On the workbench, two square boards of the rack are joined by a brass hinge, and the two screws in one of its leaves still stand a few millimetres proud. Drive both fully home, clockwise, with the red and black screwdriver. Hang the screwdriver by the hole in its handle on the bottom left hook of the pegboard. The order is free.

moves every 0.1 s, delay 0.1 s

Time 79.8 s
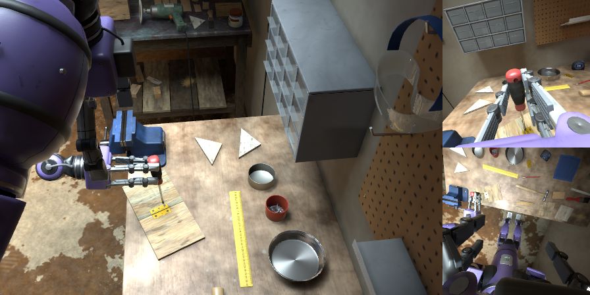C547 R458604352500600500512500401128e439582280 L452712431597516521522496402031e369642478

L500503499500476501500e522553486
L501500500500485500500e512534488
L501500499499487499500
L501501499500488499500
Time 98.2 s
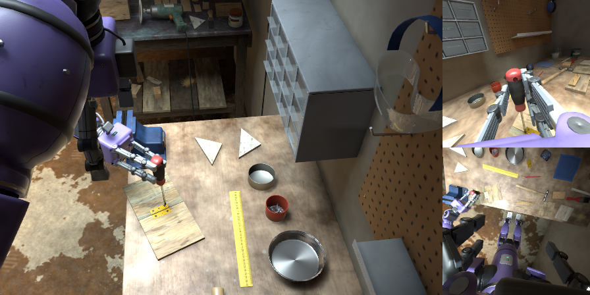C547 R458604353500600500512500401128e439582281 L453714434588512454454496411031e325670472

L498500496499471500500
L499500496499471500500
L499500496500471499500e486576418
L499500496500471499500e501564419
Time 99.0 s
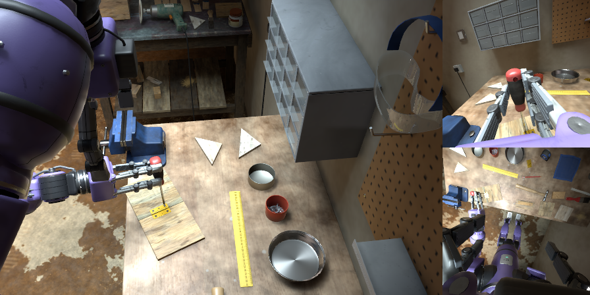C547 R459604352500600500512500401128e439582281 L452715431593512535536495407031e312724413

L499506501500500501500
L498507501499504502500
L498506502500514502500
L498506503500525502500
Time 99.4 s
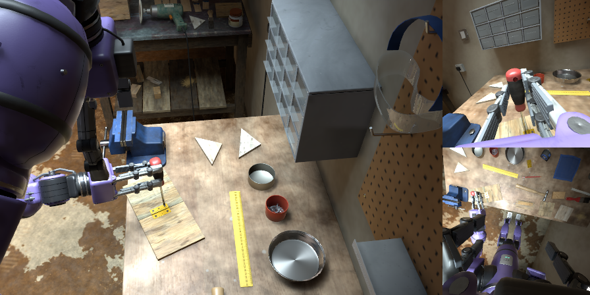C547 R458604352500600500512500401128e439582280 L452715432594512533533495406031e312725411

L498507506500531503500e487438590
L499507507500532503500
L501506507500531503500
L502505506502531504500
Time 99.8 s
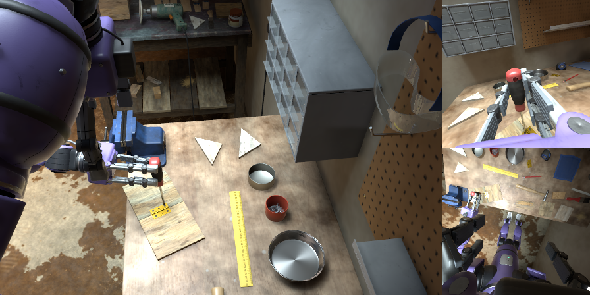C547 R458604353500600500512500401128e439582280 L451715433599510487487495401031e307702445

L503505506502531504500
L503506505502532503500
L503506505502533502500
L504507505502534502500
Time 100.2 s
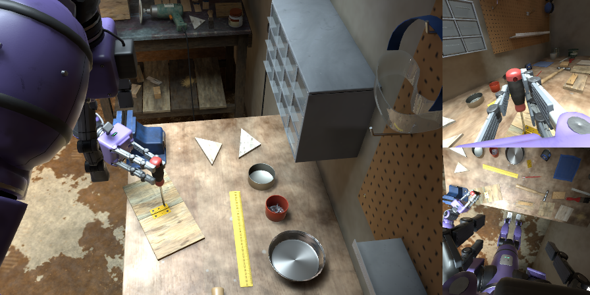C547 R458604352500600500512500401128e439582280 L453715435581511442442495419031e324674471

L504507505503534501500
L504506504503534501500
L504506504503535501500
L505506503503535500500
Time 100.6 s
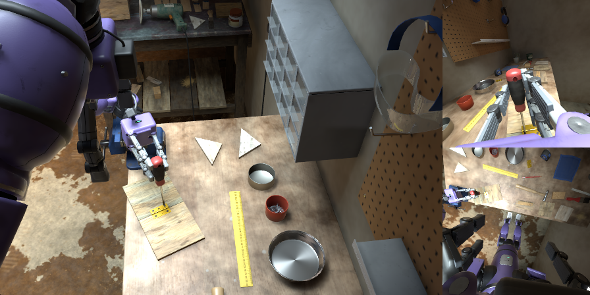C547 R458604352500600500512500401128e439582280 L455715437540511409409495459031e352672475

L506506502503534499500
L506506501503531499500
L504506500503519499500
hold
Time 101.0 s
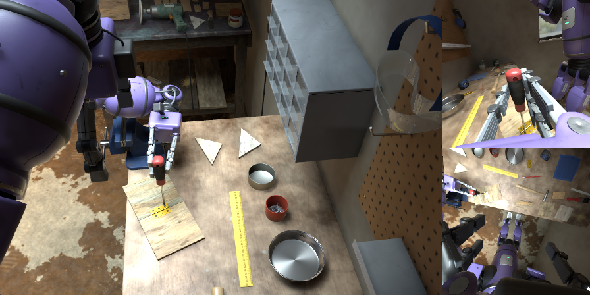C547 R458604352500600500512500401128e439582280 L457715437494512401400494506030e386680466

L498506502
hold
L500505502501499499500
L501500502500496500500
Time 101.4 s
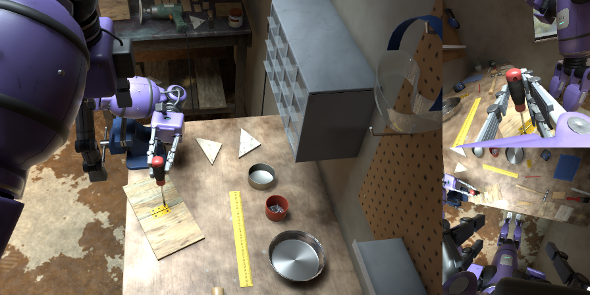C547 R458604352500600500512500401128e439582280 L457715437492512401400496508030e390680464

L500497502498490500500
L497496502498480499500e448491523
L494495502499471499500e429481528
L492497500499467500500e424474524
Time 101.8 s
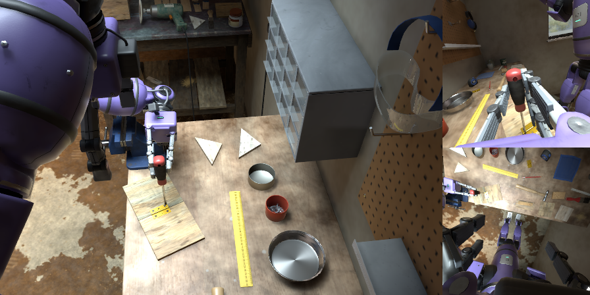C547 R459604353500600500512500401128e439582281 L457715437513510401401496486030e378678470

L494497499499465500500
L495500499499465501500
L496499499499465500500
L495500497499466500500
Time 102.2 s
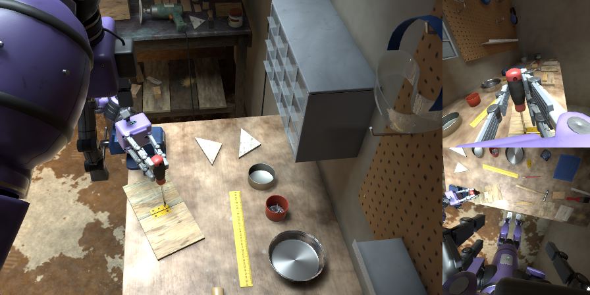C547 R458604352500600500512500401128e439582281 L454714436561510421421495438030e347668477

L495500497499466500500
L496500497500467500500
L496500497500468500500
L497500497499469499500
